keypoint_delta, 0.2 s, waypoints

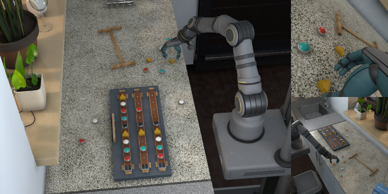R 80 1446 1649, 0 100 0, -97 0 25, 43, tips 12 12 105, 20 67 105, 6 67 105. Base. Camera 1481, -2 72 69, 100 3 0

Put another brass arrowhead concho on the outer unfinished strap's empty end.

R501508497506500501497500502t500500500i500500500m500499500 B500501500
